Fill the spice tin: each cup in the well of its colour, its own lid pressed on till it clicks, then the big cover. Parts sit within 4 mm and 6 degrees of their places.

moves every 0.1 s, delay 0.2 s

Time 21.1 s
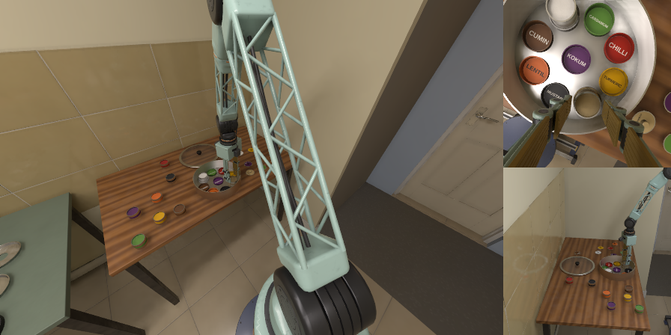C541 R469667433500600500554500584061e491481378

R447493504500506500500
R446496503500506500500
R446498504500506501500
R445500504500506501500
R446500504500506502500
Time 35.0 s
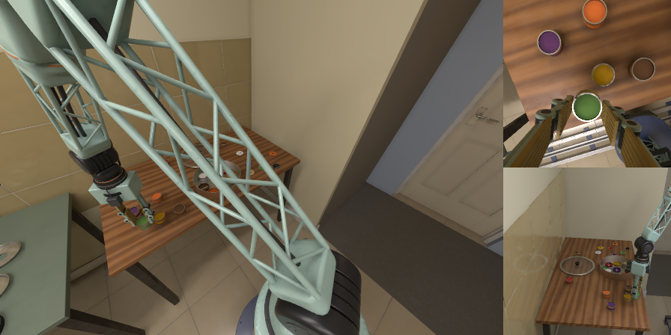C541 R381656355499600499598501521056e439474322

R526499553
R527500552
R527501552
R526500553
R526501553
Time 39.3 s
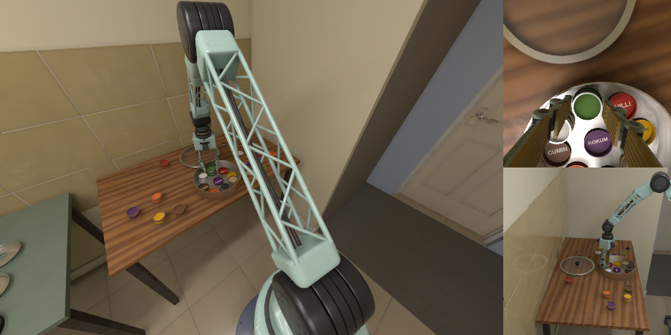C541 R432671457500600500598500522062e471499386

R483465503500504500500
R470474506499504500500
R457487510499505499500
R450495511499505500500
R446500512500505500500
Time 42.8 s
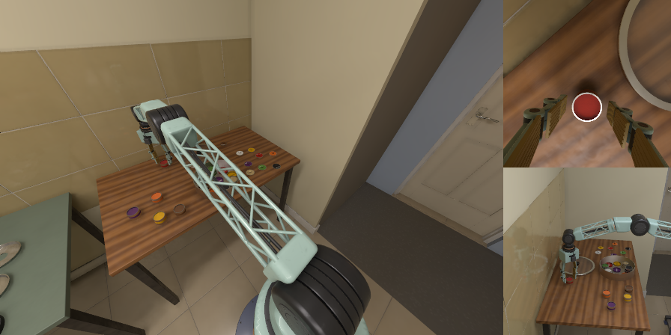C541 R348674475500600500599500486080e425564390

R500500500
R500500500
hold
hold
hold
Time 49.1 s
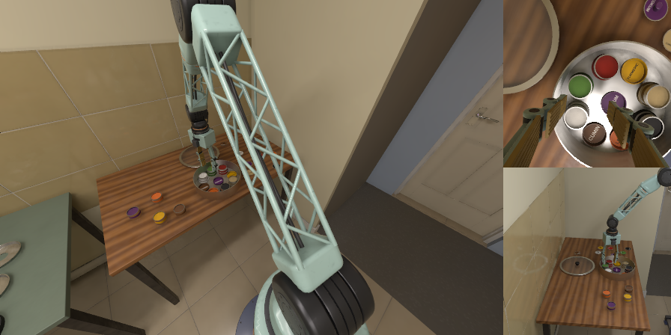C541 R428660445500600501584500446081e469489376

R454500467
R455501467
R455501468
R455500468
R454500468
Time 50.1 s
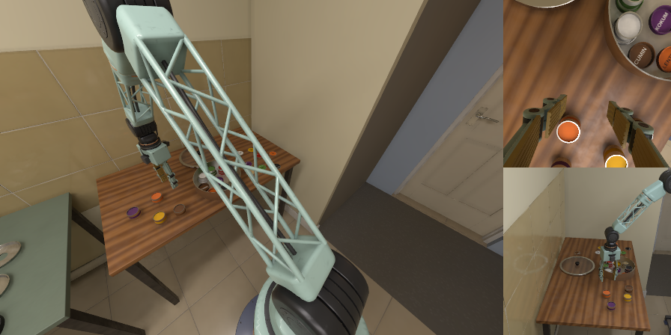C541 R382661412501600501584500446081e443491357

R471511479
R482511487
R493507495
hold
hold
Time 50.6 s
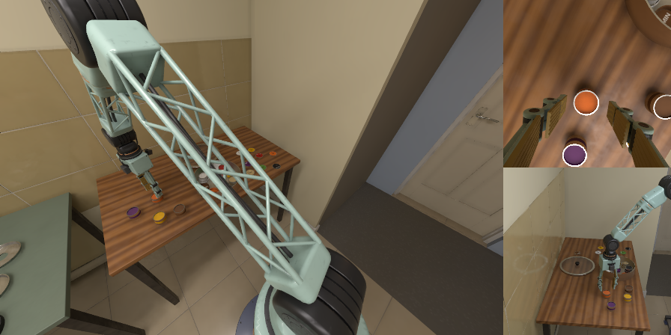C541 R366665401501600501584499446081e431497350

hold
R500510500
R500519500
R500522500
R500516500
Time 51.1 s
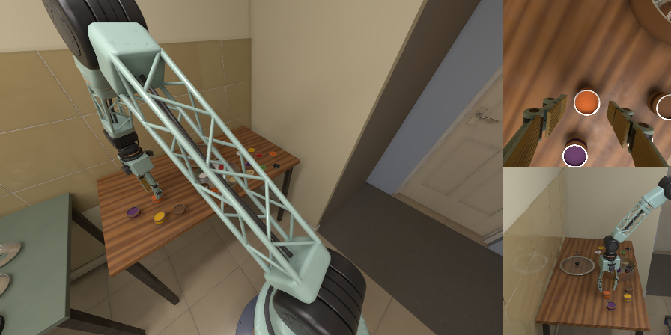C541 R366669401500600500584500446081e430499351

R500509500
hold
hold
R500499500500500500460
R500500500500500500460
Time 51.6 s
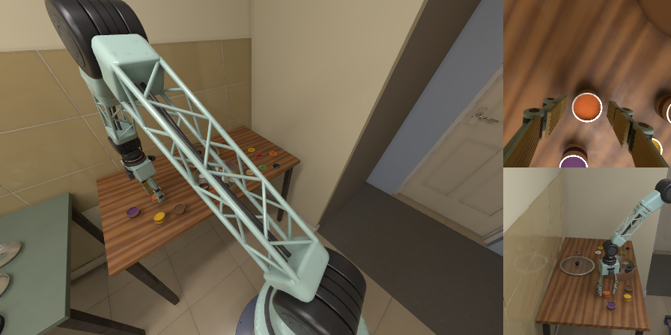C541 R366674401500600500584500446081e429501353

R500500500500500500460
hold
R500500500500500500468
hold
hold
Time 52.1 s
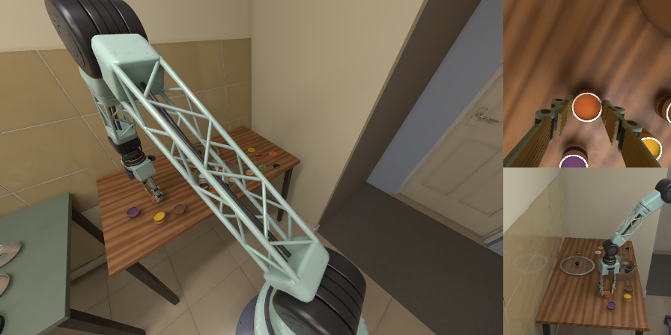C541 R366674401500600500584500446056e429501353

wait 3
R500491500
R502482500
R510470501
R520465504
R534465506
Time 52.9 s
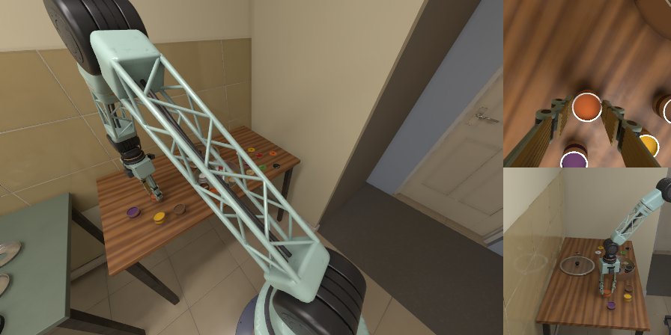C541 R367669401500600500584500446056e432496351

R545473507
R551484508
R553490509
R554495509
R554497509
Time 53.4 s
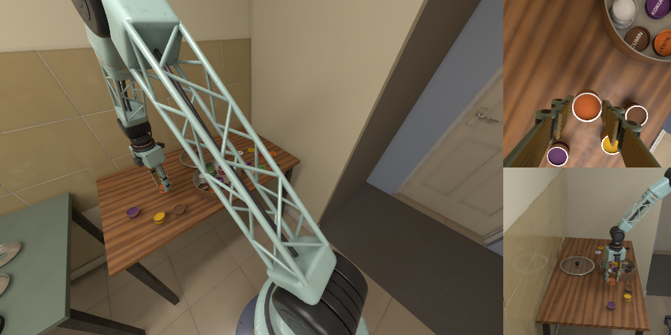C541 R385656404498600501584502446056e446484350

R555499509
R555500509
R555501509
R554500509
R553499508
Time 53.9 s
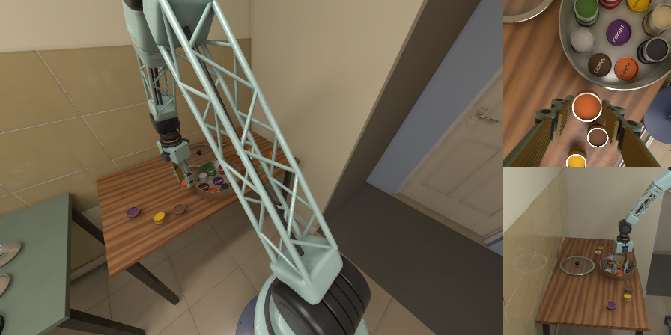C541 R416654409498600500584502446056e465475355

R548500508
R537500506
R525501504
R512500503
hold
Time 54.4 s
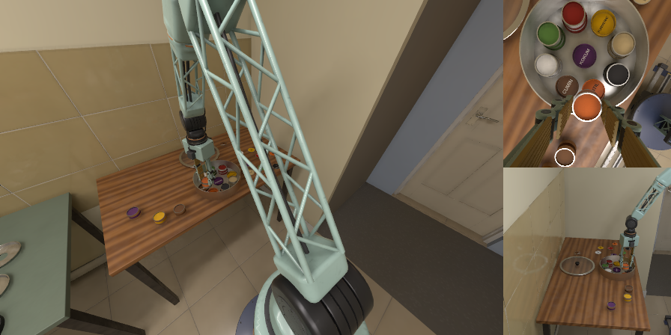C541 R439654413498600500584502446056e476471358

hold
hold
R500510500
R500521500
R500532500
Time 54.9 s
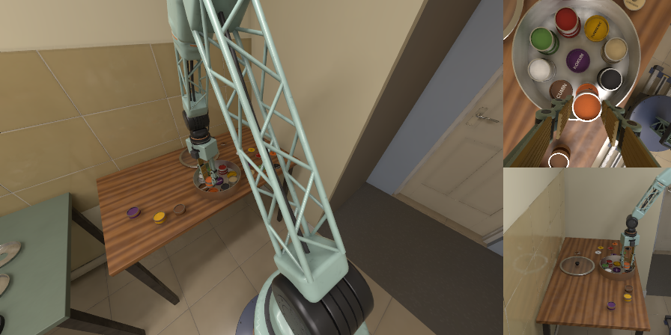C541 R442654414500600500584500446056e477472360

R500534499
R500529500
R500520500
R500511500
R500509500
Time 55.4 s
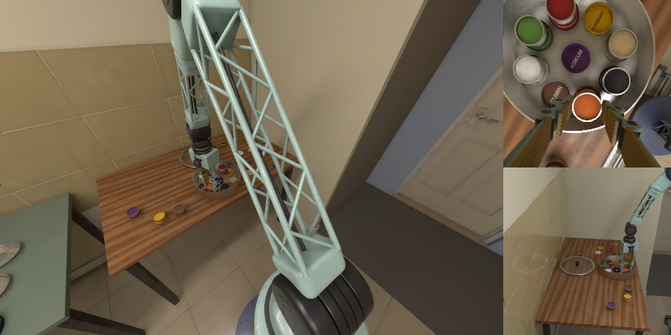C541 R442669413500600499584499446056e472480367

R500506500
hold
hold
R500501500500500500510
R500501500500500500506
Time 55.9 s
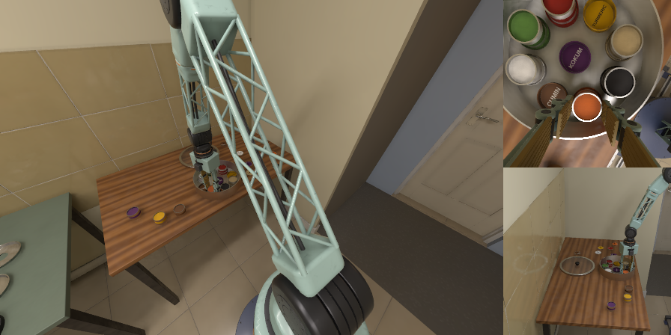C541 R442673413500600500584500446056e470483370

hold
hold
R500499500
hold
hold
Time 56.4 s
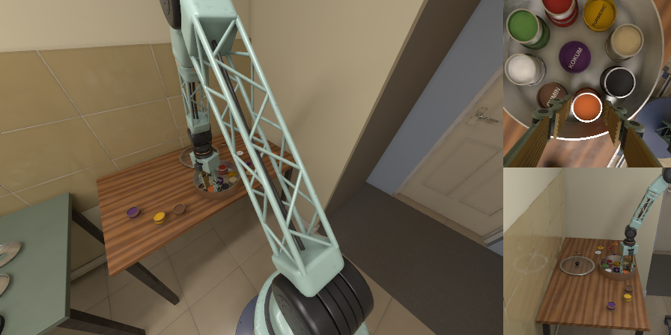C541 R442673413500600500584500446062e470483370

hold
R500491500
R500481500
R497470497
R492468493500500500518
R481473483
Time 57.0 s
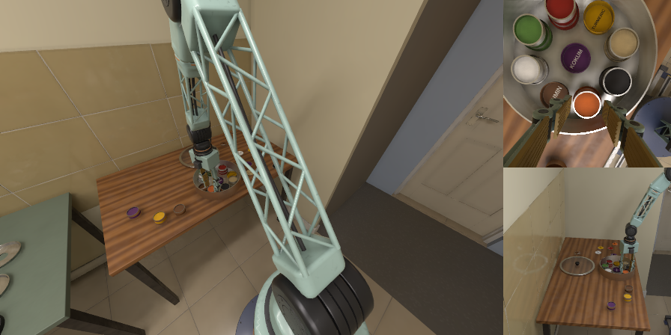C541 R442666413500600500584500446062e473478365

R469482473
R460493465
R458499462
R457503462
R457505462
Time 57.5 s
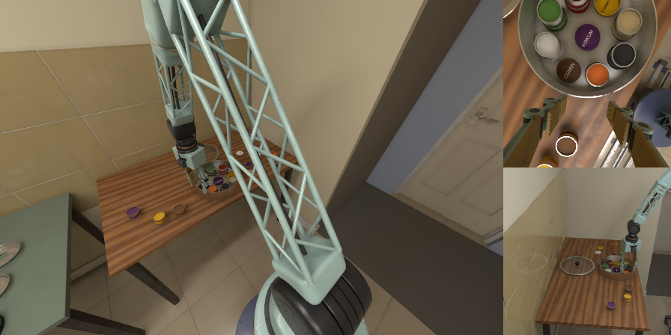C541 R426658399501600501584500446080e465472352

R459509463
R463513467
R474517477
R486517487
R495511495
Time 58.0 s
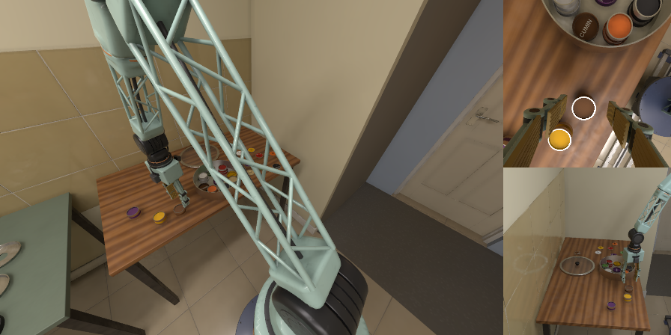C541 R407663382502600501584499446080e450476343

hold
hold
hold
R500510500
R500518500
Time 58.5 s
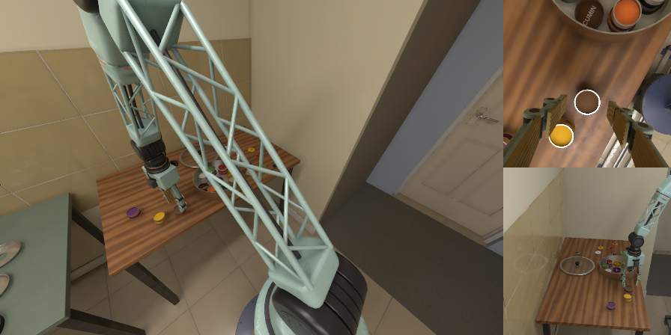C541 R405666380500600500584500446080e448477343

R500522500
R500517500
R500509500
hold
R500499500
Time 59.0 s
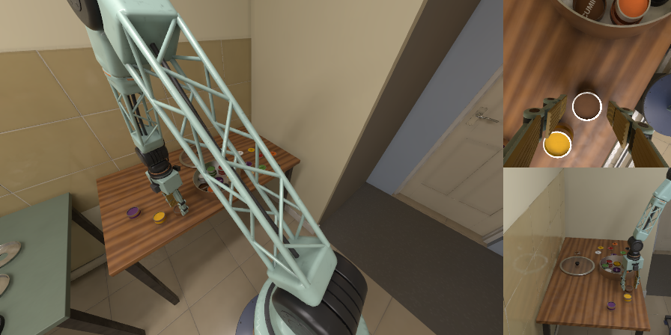C541 R405674380500600500584500446080e444483347

R500500500500500500460
R500501500500500500460
R500500500500500500460
hold
R500500500500500500470
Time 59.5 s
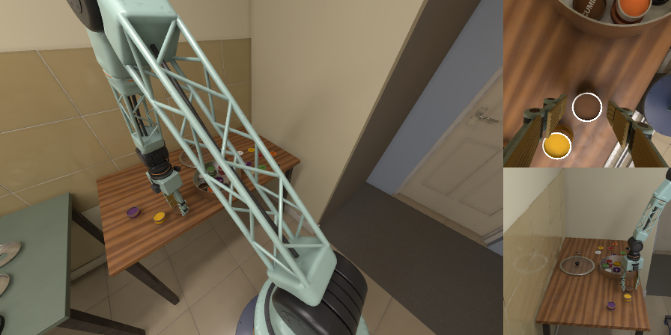C541 R405674380500600500584500446068e444483347

hold
hold
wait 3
R500492500
R501483501
R504472507
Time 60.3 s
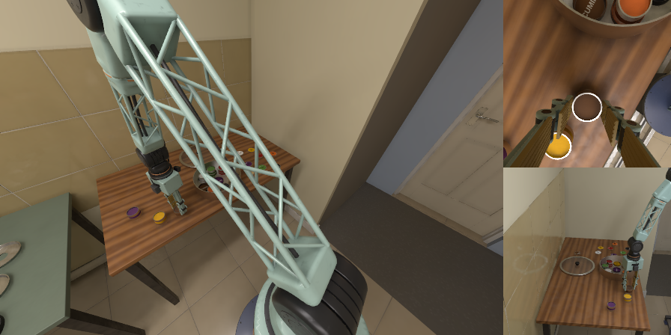C541 R405674380500600500584500446055e445482347

R507467515
R513468526
R518474536
R521483543
R523488545
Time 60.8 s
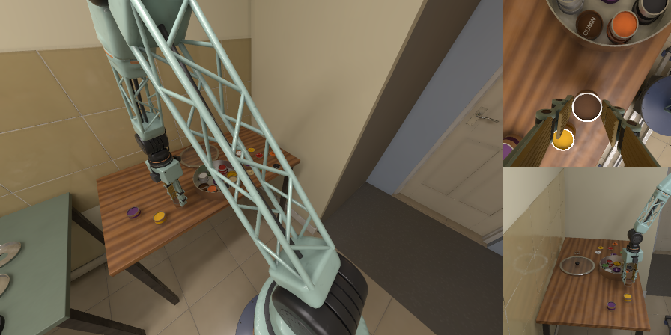C541 R409659388499600500584501446055e457474346

R523494546
R523497546
R522500544
R520500539
R515500530
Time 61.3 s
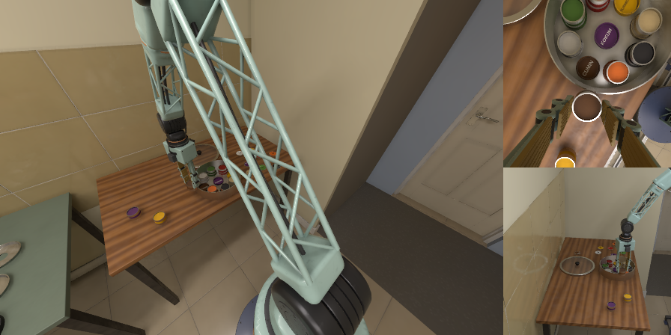C541 R419654410499600498584500446055e465475356

R509500520
R505501510
hold
hold
hold
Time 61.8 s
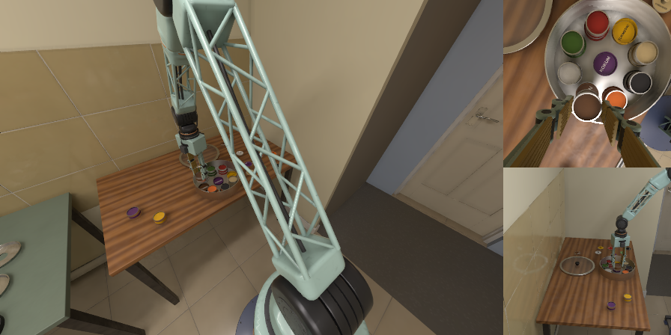C541 R426654424500600499584500446055e469478363

R500509499
R500520500
R499532500
R500535500
R500530500
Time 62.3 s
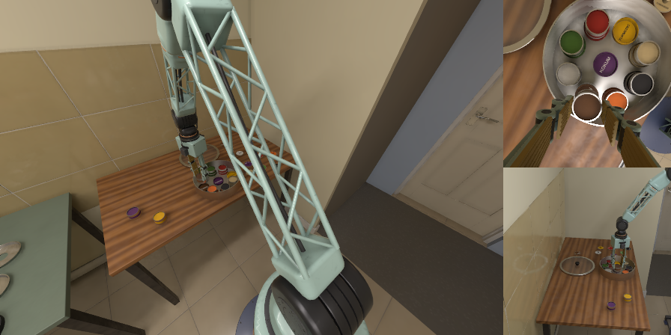C541 R426659424500600500584500446055e468480365

R500519499
R500511499
R500509500
R500506500
hold
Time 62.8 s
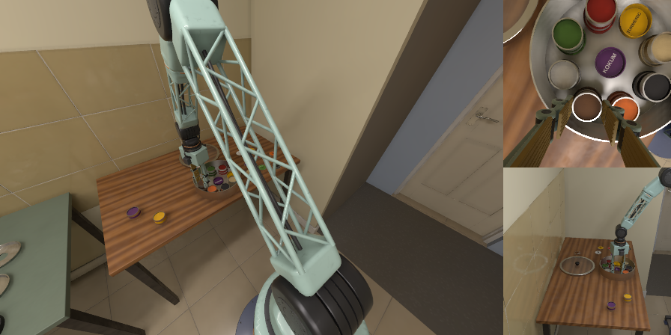C541 R426672423500600500584500446055e463489372

hold
hold
R500501500500500500510
R500501500500500500506
hold
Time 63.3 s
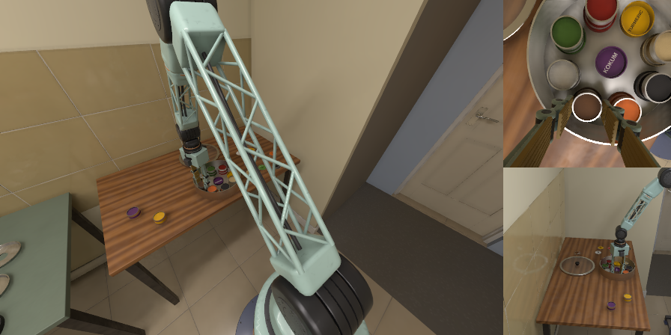C541 R426673423500600500584500446055e463489372

hold
R500500500
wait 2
R500491500
R500481500
R498468499
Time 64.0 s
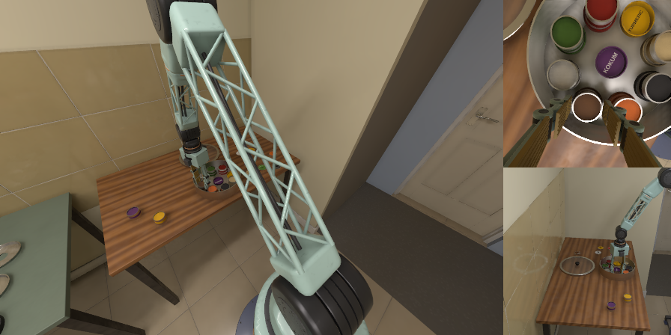C541 R426673423500600500584500446061e463489372

R494462497500500500519
R483465489
R470475482
R458488476
R453495472
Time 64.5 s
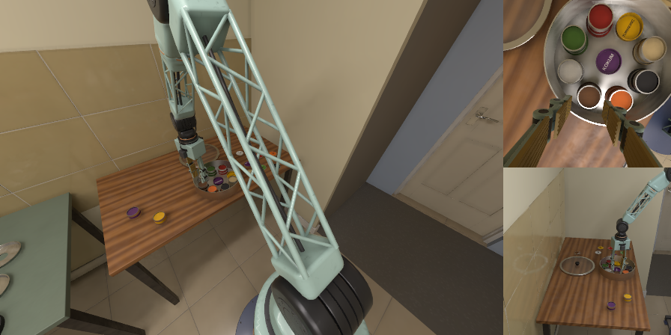C541 R421657421499600501584501446072e464479361

R451500471
R452501471
R452500471
R451500471
R451501470
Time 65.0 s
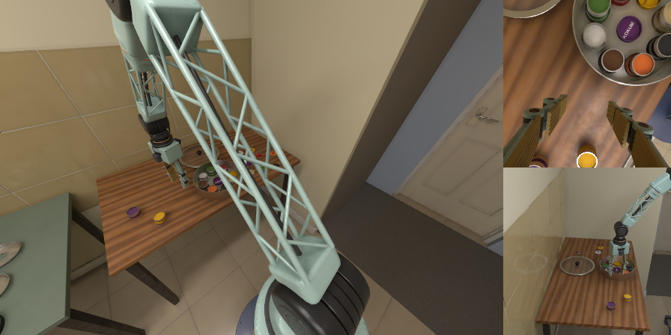C541 R397654406501600501584499446080e450481350

R451501471
R451501471
R452502471
R452505471
R453509471
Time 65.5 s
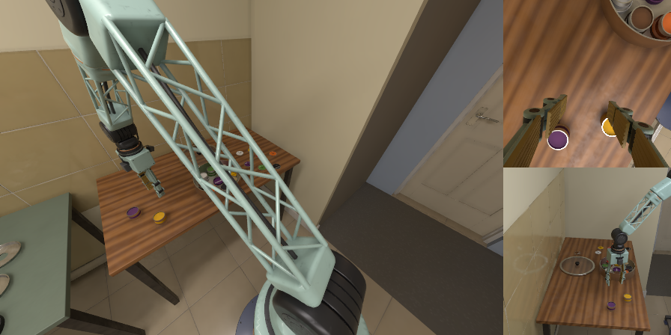C541 R371655390501600501584499446080e436486341

R455515474
R462520477
R475522485
R487519493
R496512499
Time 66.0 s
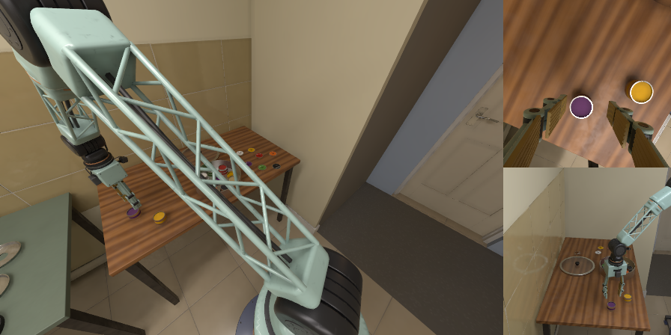C541 R351660377502600501584499446080e423494335

hold
hold
hold
R501510500
R501518500
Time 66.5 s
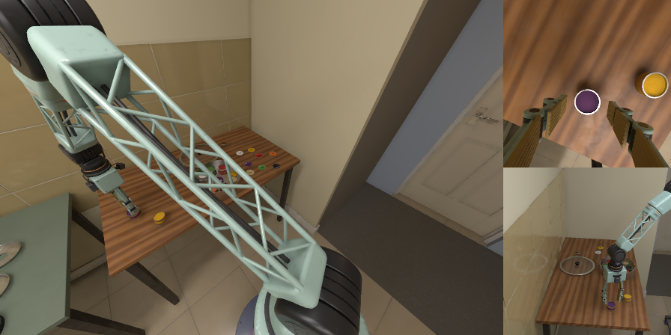C541 R347665375500600500584500446080e420498335

R500522500
R500517500
R500510500
hold
hold
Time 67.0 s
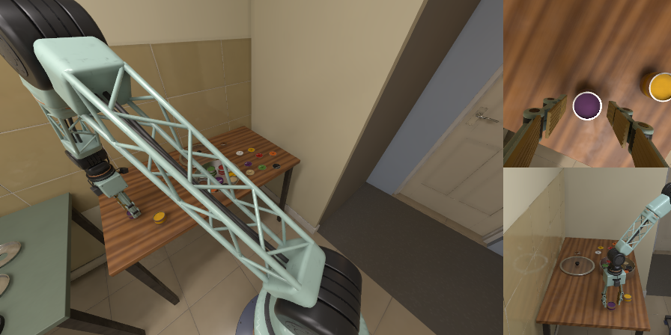C541 R347674375500600500584500446080e417503337

R500499500500500500460
R500500500500500500460
R500500500500500500460
R500500500500500500465
hold
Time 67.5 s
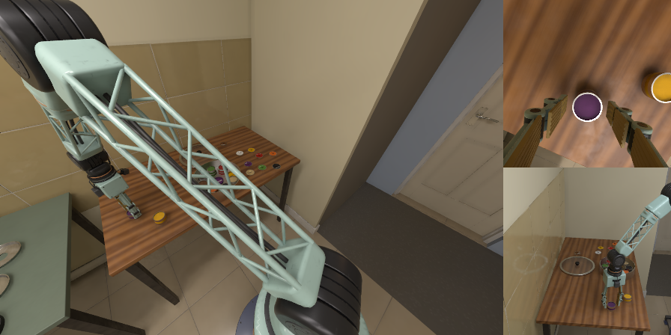C541 R347674375500600500584500446066e417503337

hold
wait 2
R501491500
R502481502
R510468506
R519463512
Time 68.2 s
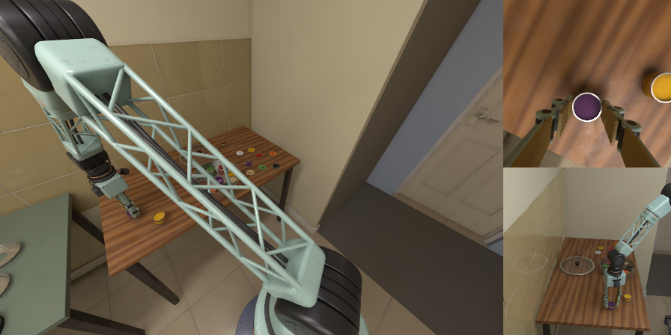C541 R347673375500600500584500446055e418502336

R531466519
R540475525
R546486529
R548490530
R548495530
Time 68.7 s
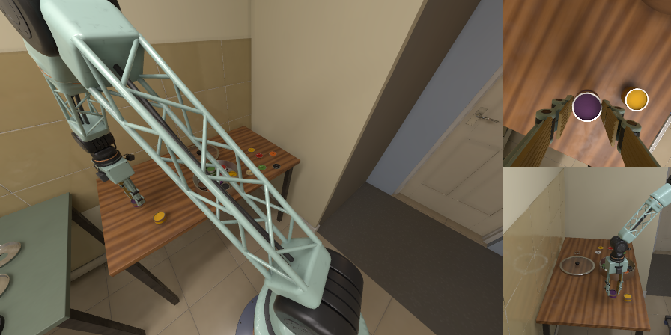C541 R362656385499600500584501446055e434487340

R549498530
R549500530
R549500530
R548500530
R549501530
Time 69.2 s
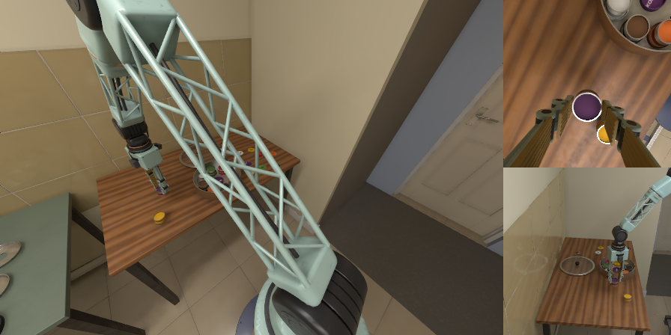C541 R385654399499600500584501446055e446482348

R549501530
R549500530
R548499530
R548500530
R549500530
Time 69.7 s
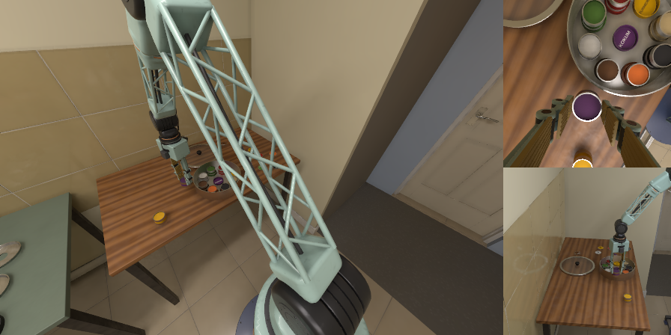C541 R413654417499600499584501446055e464479360

R548500530
R547500529
R543500527
R533500521
R522500514
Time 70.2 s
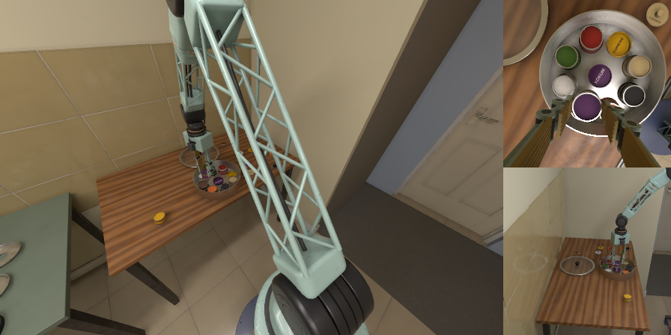C541 R438654432499600499584501446055e478478369

R511501507
hold
hold
hold
R499509500
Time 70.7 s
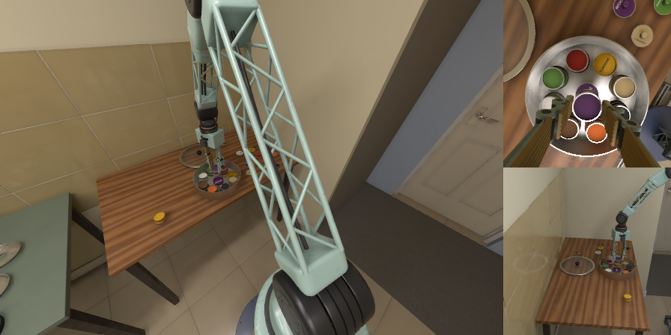C541 R446654437500600500584500446055e481479371

R500520500
R500532500
R500535500
R500529500
R500519500
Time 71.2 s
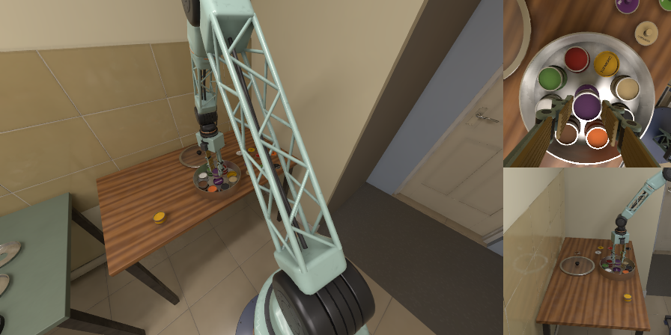C541 R446664437501600499584499446055e478485377

R500511500
R500510500
R500506499
hold
hold
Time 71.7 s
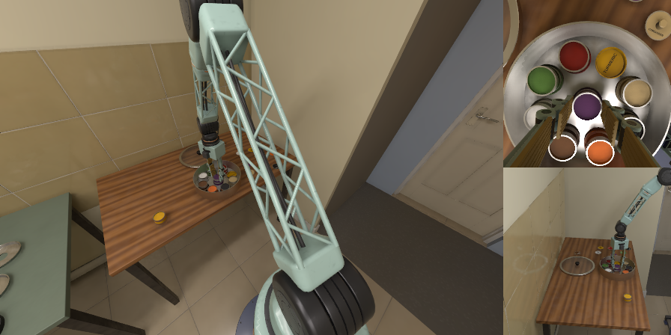C541 R446673437500600500584500446055e476489380

hold
R500500500500500500510
R500500500500500500506
hold
hold
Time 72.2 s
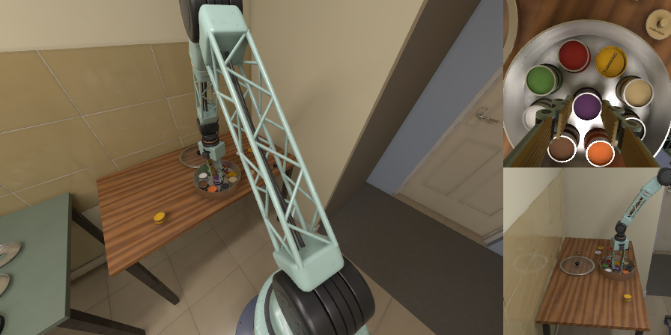C541 R446673437500600500584500446057e476489380

hold
hold
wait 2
R500492500
R498482498
R491476490
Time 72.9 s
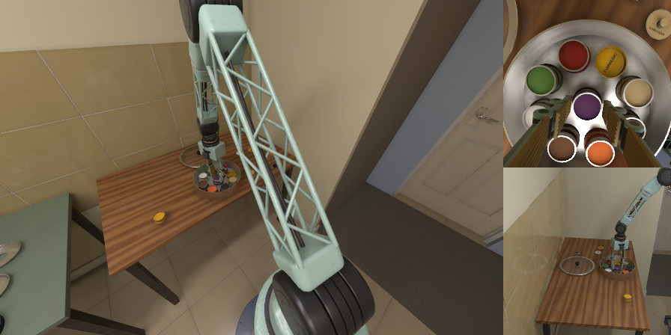C541 R446673437500600500584500446061e476489380

R481477480500500500519
R471482469
R465487462
R462493459
R462496458
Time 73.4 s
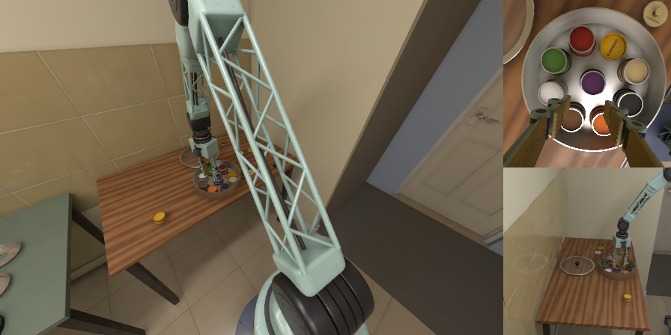C541 R437662428500600501584501446073e474482371

R462498458
R462500458
R462501458
R461500458
R461500458
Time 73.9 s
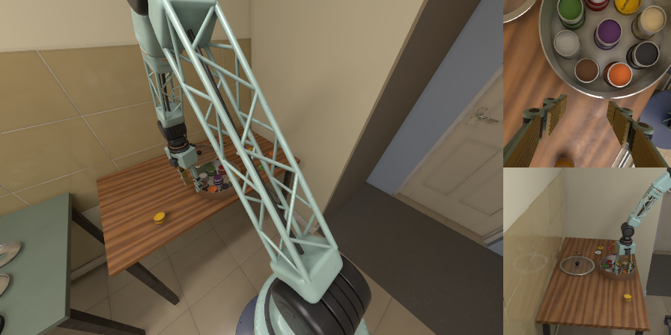C541 R417660405501600502584500446080e461478356

R462501459
R462502458
R462503458
R463506460
R467508464
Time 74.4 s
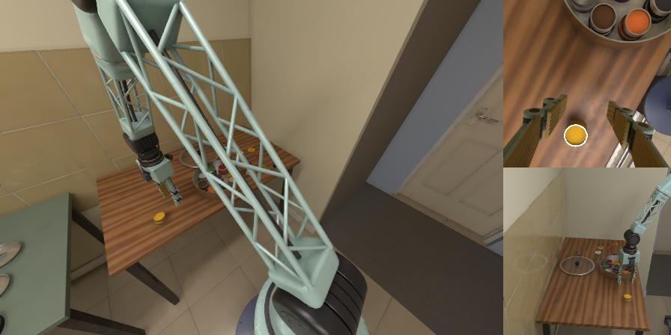C541 R395661381501600502584500446080e446478340

R476510474
R484511484
R492508494
hold
hold
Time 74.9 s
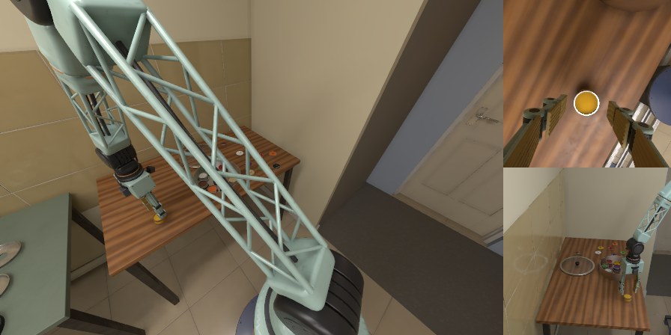C541 R384665369501600501584500446080e437481334

R501500500
hold
hold
hold
hold
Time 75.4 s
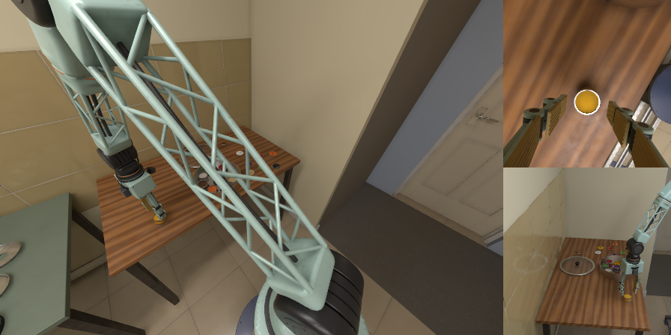C541 R384666369500600500584500446080e437481334

R500510500
R500519500
R500522500
R500516500
R500509500
R500504500
